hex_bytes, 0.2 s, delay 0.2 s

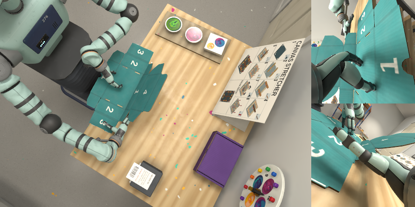R -151 1065 87, 13 94 30, 54 -32 78, 81, tips 103 15 34, 16 125 75, 4 129 85. L -201 1039 330, 40 90 16, -39 1 92, 68, tips 11 0 104, 14 -81 105, 3 -79 105. Base. Camera 1902, 1 98 19, 100 -1 0

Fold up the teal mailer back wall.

7CA77B7D18337EA78400080080080082F7D48298008008008008008008008008002F1800800800800800800800800800800800800
